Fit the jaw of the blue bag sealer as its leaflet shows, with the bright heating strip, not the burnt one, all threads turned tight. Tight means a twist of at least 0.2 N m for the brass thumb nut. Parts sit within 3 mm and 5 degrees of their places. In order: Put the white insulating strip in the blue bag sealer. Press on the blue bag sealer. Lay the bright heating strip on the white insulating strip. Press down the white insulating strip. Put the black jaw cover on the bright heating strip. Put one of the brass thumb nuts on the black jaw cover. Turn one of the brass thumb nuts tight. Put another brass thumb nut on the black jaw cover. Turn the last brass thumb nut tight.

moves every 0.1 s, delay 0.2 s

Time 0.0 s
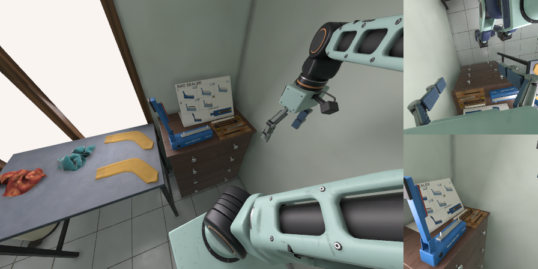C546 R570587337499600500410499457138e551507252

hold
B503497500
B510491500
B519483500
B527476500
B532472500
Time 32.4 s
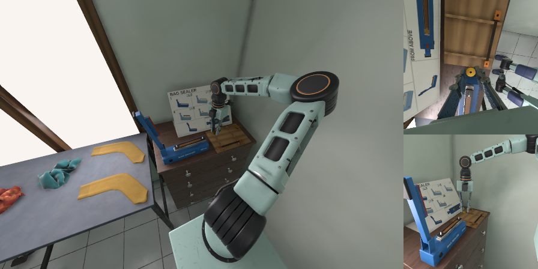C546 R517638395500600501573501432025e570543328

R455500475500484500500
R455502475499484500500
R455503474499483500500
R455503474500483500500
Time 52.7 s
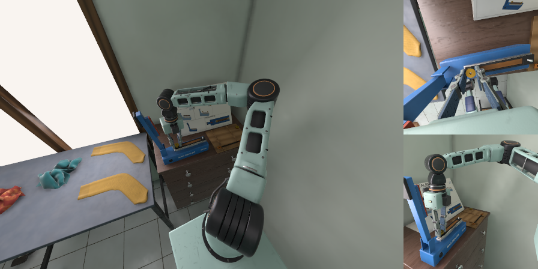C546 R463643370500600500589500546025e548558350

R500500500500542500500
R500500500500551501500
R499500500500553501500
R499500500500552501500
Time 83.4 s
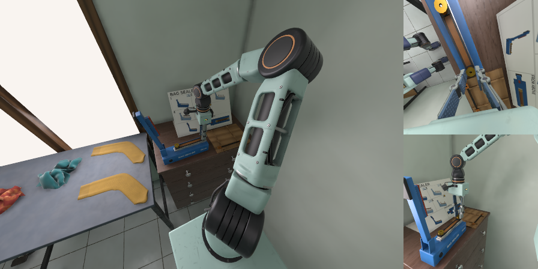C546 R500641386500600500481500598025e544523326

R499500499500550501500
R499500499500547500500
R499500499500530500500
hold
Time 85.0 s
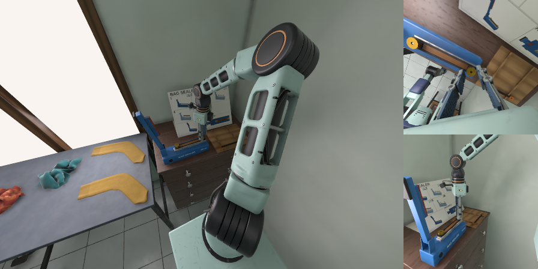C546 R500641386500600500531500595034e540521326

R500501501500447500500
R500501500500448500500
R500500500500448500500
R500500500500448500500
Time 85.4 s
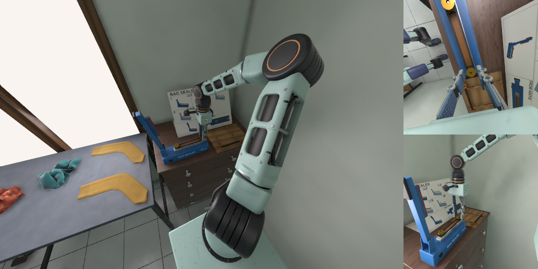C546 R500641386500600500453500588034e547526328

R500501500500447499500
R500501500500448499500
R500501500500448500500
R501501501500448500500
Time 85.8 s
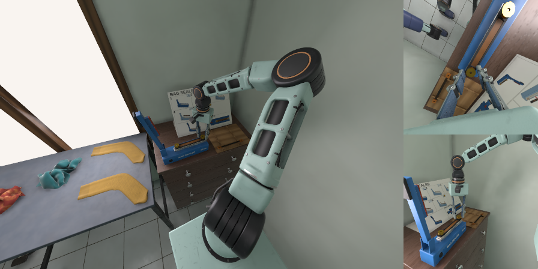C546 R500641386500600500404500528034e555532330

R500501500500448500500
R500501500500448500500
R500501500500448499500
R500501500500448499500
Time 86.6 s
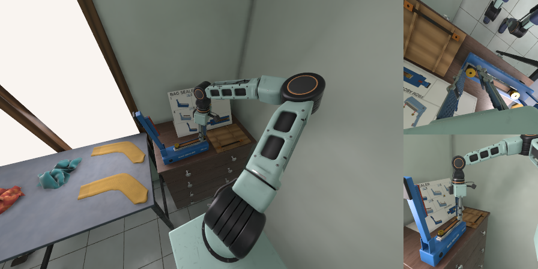C546 R500642386500600500474500403034e566547334

R500501500500448500500e509519504
R501501500500448500500
R500501500500448500500
R499501500501447499500e500500500
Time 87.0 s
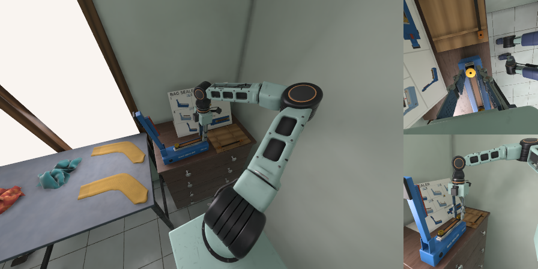C546 R500642386500600500551500414034e570554336

R500501500501448499500
R500500500500447500500e498496499
R500501500500452500500
R500500500500470500500
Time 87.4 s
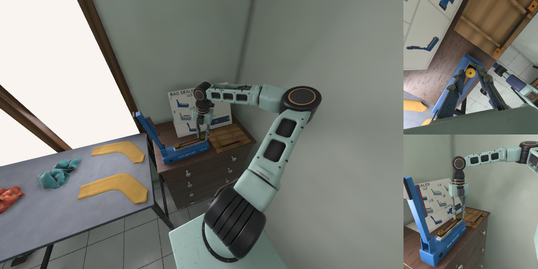C546 R500642386500600500597500477034e571557336

R500500500500490500500
hold
R500500500500500500484
R500500500
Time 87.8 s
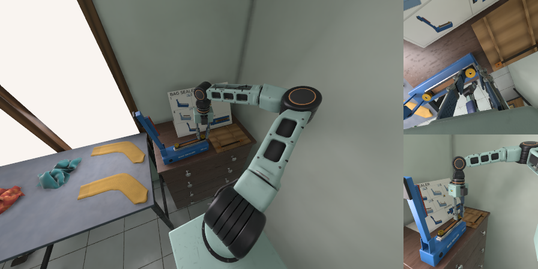C546 R500642386500600500599500514034e571557336

hold
hold
hold
hold
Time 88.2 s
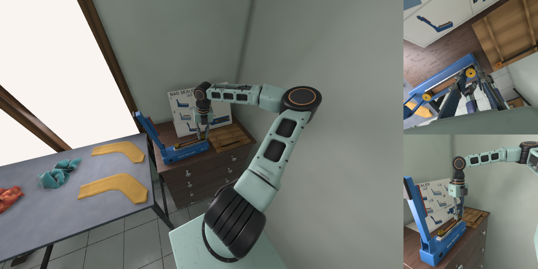C546 R500642386500600500599500514026e571557336

R500500500500504500490
R500500500500522500500
R500500500500542500500
R501500500500551500500
R501500500500552500500
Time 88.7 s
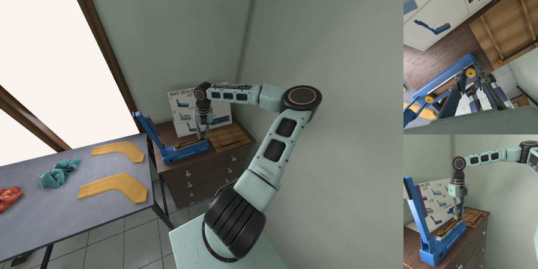C546 R500642386500600500600500500025e570556336

R501500500500552501500
R501500500500552501500
R501500500500552500500
R501500500500552500500
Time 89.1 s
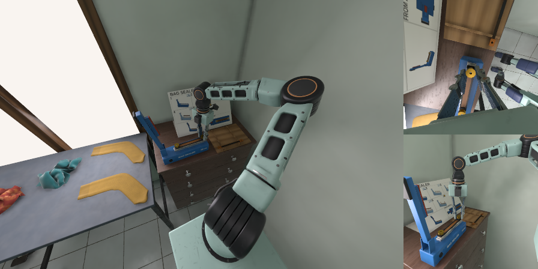C546 R500642386500600500570500429025e567548335

R501500500500552500500
R501500500500553500500
R501500500500553500500
R501500500500553500500
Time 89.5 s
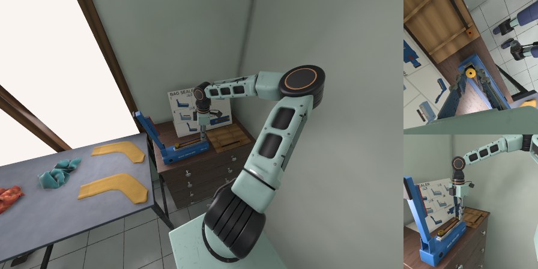C546 R500642386500600500499500400025e562541333

R501500500500553500500
R501500500500553500500
R501500500500552501500
R501500500500552501500
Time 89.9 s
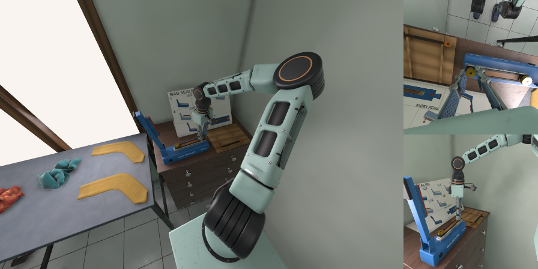C546 R500642386500600500427500432025e556534331

R500500500500552500500
R500500499500552500500
R501500499500553501500e481486495
R501500500500552501500e488492497
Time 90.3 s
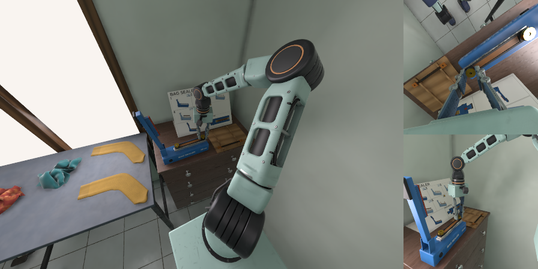C546 R500642386500600500400500504025e549528329

R501500500500552500500e497498499
R501500500500553500500e499499500
R501500500500553501500e500499499
R501500500500553501500e501500499
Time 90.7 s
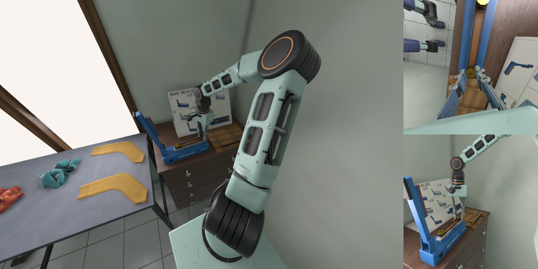C546 R500642386500600500433500574025e544524328

R501500500500552500500e496497498
R500500500500552500500
R500500500500552500500
R501500500500549500500
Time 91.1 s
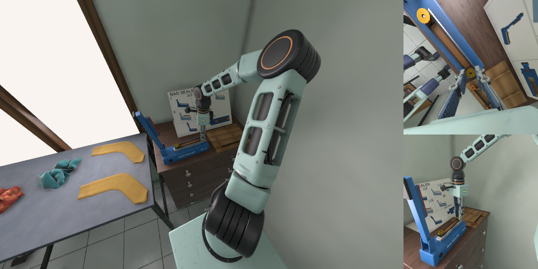C546 R500642386500600500507500600025e543524327

R501500500500530500500
R501500500500511500500
hold
hold
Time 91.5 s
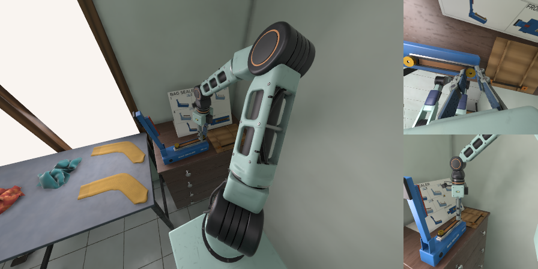C546 R500642386500600500566500575025e537520326

R501500500500499500510
R501500500500499500508
hold
hold
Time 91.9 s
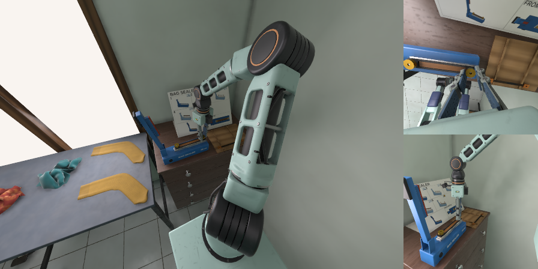C546 R500642386500600500568500573027e537520326

R499500500500496500500
R499500500500478500500
R500500500500458500500
R501500500500449499500
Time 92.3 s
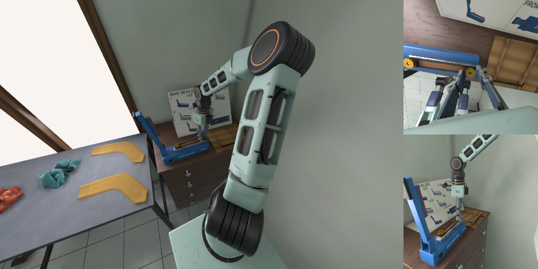C546 R500642386500600500566500575033e537520326

R500500500500447499500
R499500500500448500500
R500500500500448500500
R500500500500448500500
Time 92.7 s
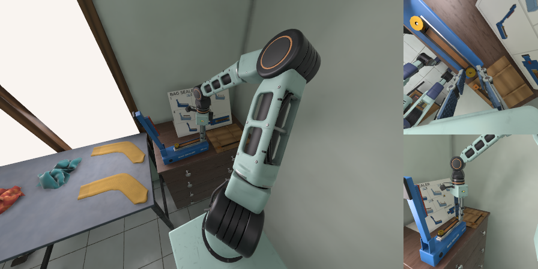C546 R500642386501600500501500600033e544524328

R500500500500448500500
R500500500500448500500
R500500500500448499500
R500500500500448499500
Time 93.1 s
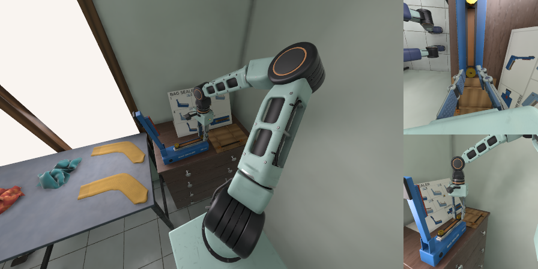C546 R500642386500600500429500570033e553530329

R500500500500448500500
R500500500500448500500
R500501500500449499500
R500501500500448499500
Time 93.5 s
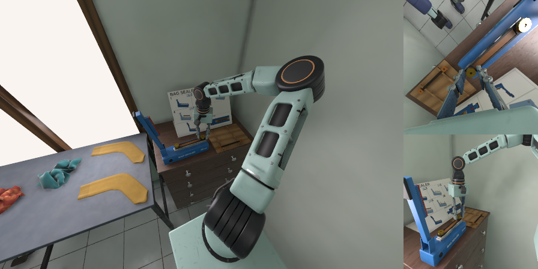C546 R500642386500600500400500498033e560537331

R500500501500448499500
R500500500500448500500
R500500500500447500500
R500500500500448499500
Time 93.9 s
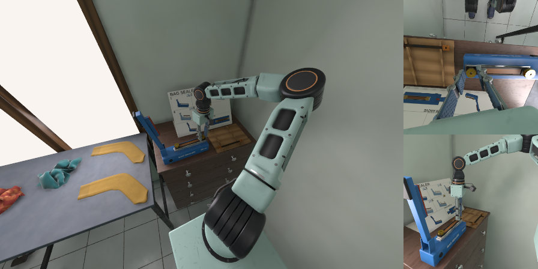C546 R500642386500600500431500428033e565544334

R499500500500448499500
R500501500500448499500
R501501500500448500500e509518503
R500500500500448500500
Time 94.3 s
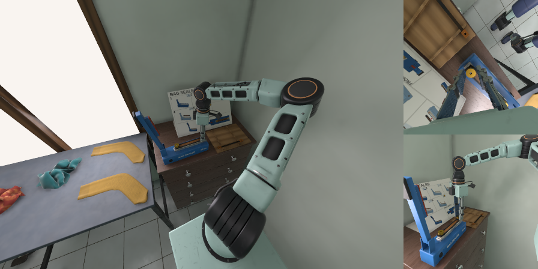C546 R500642386500600500504500400033e568551335

R500500500500447499500e501503501
R499500500500448499500
R499500500500447500500e501502500
R500500500500447500500e500497499
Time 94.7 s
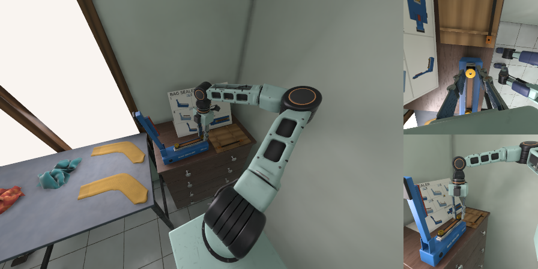C546 R500642386500600500574500433033e570556336

R500500500501452500500
R499500500500470500500
R501500500500490500500
R500500500
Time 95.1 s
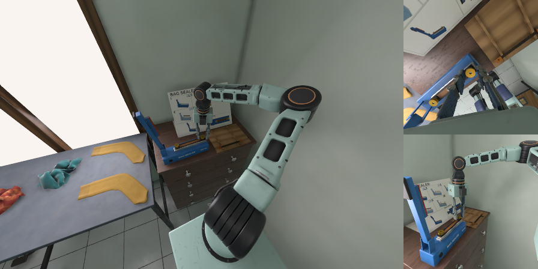C546 R500643386500600500600500505033e571557336

R500500500500500500485
hold
hold
hold
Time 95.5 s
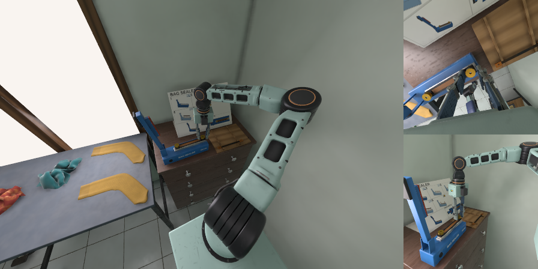C546 R500643386500600500599500514033e571558337

hold
hold
R501500500500504500490
R501500500500522500500
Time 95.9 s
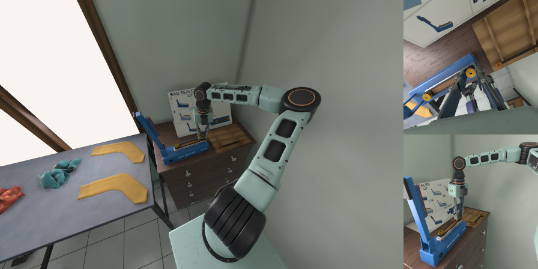C546 R500643386500600500599500514026e571558337

R500500500500542500500
R500500500500551500500
R500500500500552500500
R501500500500553500500
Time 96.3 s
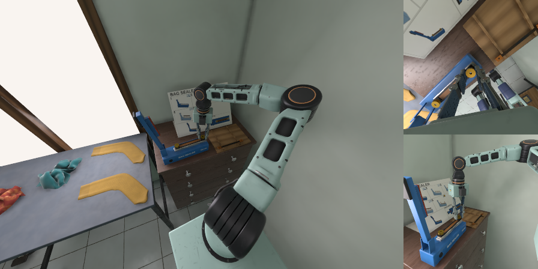C546 R500643386500600500598500481025e570555336

R501500500500553500500
R500500500500552501500
R500500500500552501500
R500500500500553500500
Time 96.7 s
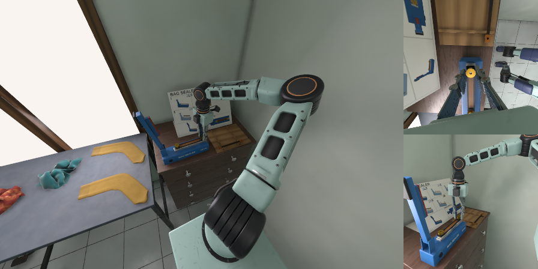C546 R500643386500600500555500416025e566547334

R500500500500553500500
R500500500500552500500
R500500500500552500500
R500500500500552500500
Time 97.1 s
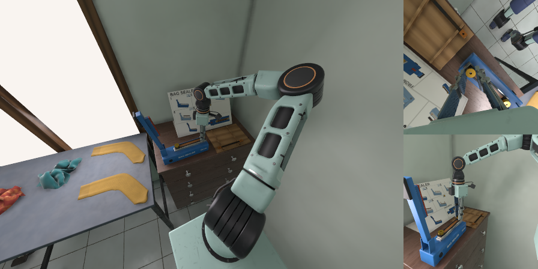C546 R500643386500600500478500402025e561540333

R500500500500552500500
R500500500500553501500
R500500500500553501500
R500500500500552500500
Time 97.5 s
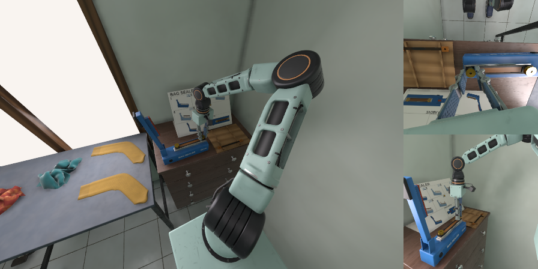C546 R500643386500600500415500447025e555533331

R500500500500551500500
R501500500500552500500
R501499500500552500500
R501499500500552500500e493495497
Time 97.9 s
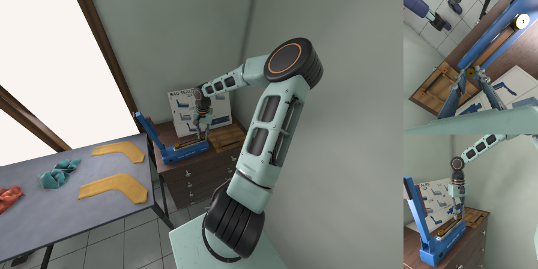C546 R500643386500600500403500524025e548527329

R501499500500552501500e500500499
R501499500500552501500e502501499
R501499500500552500500e502500500
R501499500500553500500e498498499
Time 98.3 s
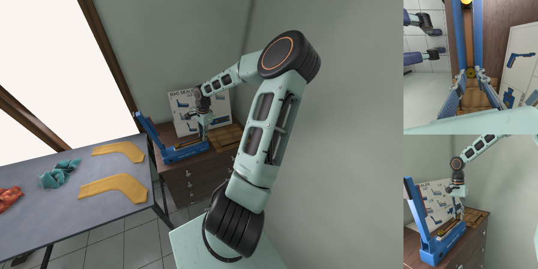C546 R500643386500600500450500586025e544524328

R501499500500553500500
R501499500500552500500
R501499500500549500500
R501499500500531500500
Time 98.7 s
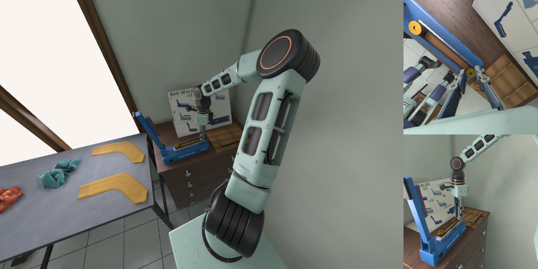C546 R500643386500600500527500596025e542523327

hold
R501499500500501499500
hold
hold
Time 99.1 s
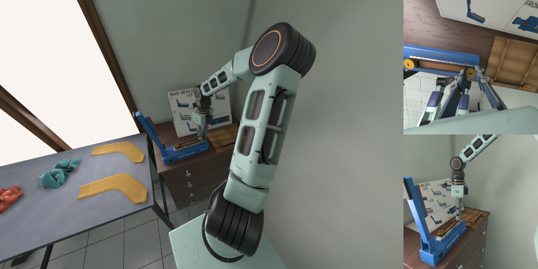C546 R500643386499600500567500574025e538521326

R501499500500500500510
R501499500500500500508
hold
hold
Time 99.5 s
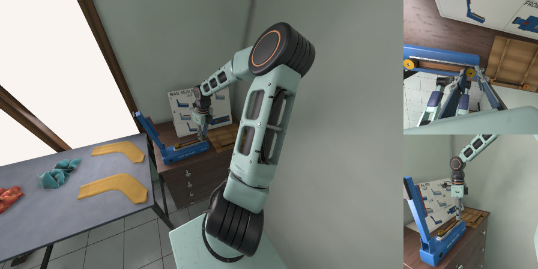C546 R500643386500600500568500574026e538521326

R499500500500496500500
R500500499500477500500
R500501499500458499500
R500501500500449499500
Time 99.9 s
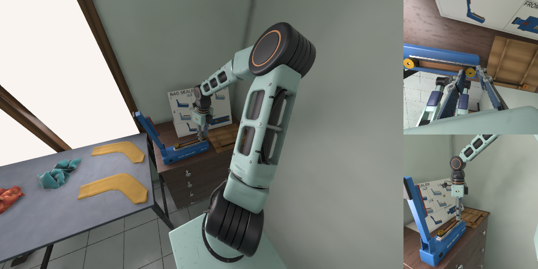C546 R500642386500600500566500575033e538521326

R500500501500448500500
R500500500500448500500
R500500500500448500500
R500500500500447500500
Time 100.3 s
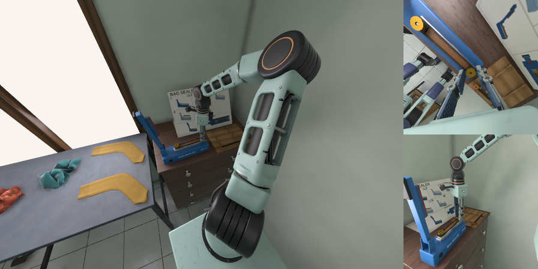C546 R500642386500600500501500600033e545525328

R500500500500448500500
R500500500500448500500
R500500500500448499500
R500500500500448499500
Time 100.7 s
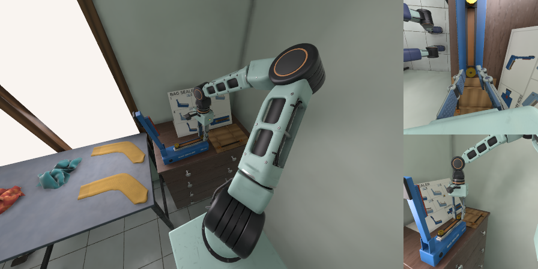C546 R500642386500600500429500571033e553531330

R499501500500447500500
R500501500500448500500
R501500500500448499500
R500500500500447499500
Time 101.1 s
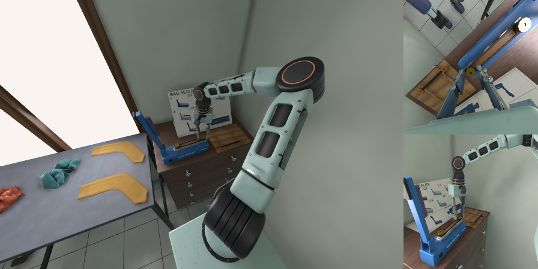C546 R500642386500600500400500498033e560538332

R500500500500448499500
R500500500500448499500
R499500500500448499500
R500501500500448500500
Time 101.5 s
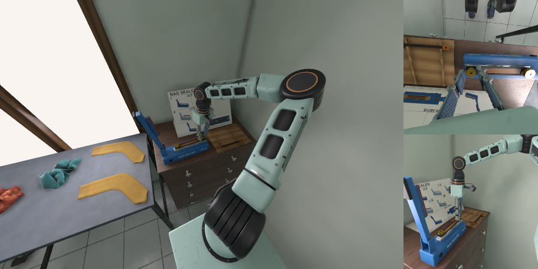C546 R500642386500600500431500427033e565545333

R500501500500448500500e509518504
R500500500500448499500
R500500500500448499500
R500500500500448499500
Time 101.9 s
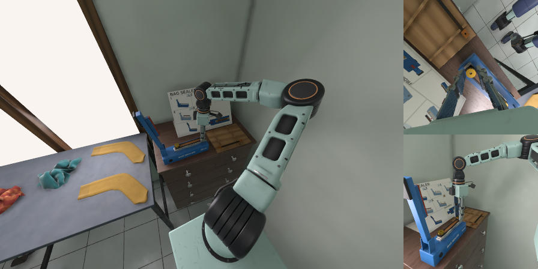C546 R500642386499600500504500400033e569552335

R500500500500448500500e501503500
R500500500500448500500
R500500500500448499500e500500500
R500500500500447499500e499498500
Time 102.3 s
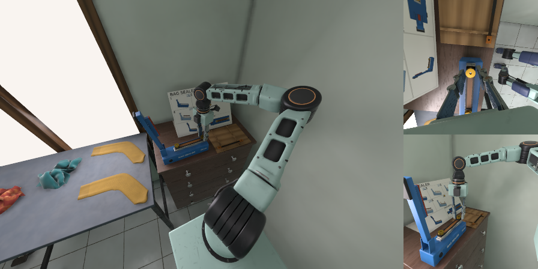C546 R500642386500600500574500433033e570556336

R499500500500450500500
R500500500500469500500
hold
hold
